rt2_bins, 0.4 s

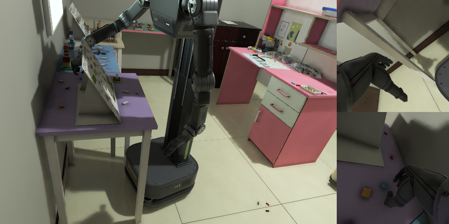R 444 -341 785, 1 1 -100, 83 56 1, 17, tips 14 19 91, 14 59 92, 5 36 62, -8 34 55, -18 33 50. L 116 246 539, 22 9 -97, -97 8 -21, 81, tips 13 10 103, 18 -89 104, 3 -90 105, -11 -90 102, -24 -88 86. Base. Camera 709 987 1361, -50 -70 -51, -85 51 13

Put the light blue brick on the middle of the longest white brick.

0 128 128 128 128 128 129 202 128 128 128 128 128 128 128 128 128 128 128 128 128 128 128 128 128 128 128 128 128 0 128 128 128 128 128 128 128 128 128 128 128 128 128 128 128 128 128 128
